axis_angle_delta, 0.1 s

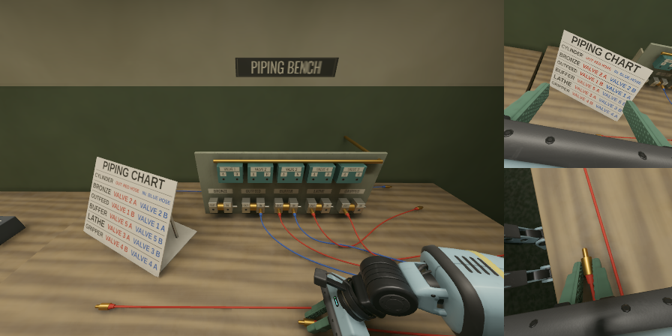R 341 -145 879, 2 50 -87, 100 -6 -1, 15. L 360 515 1251, 83 -9 -55, -11 -99 0, 110. Base. Camera 171 0 1402, 87 0 -49, 0 -100 0

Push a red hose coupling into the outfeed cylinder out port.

right position: 1.2 0.9 3.2; rotation: 0.01 0.00 -1.00 4.6; gripper: 0.0
left position: 0.0 0.0 0.0
base: 0.0 0.0 0.0
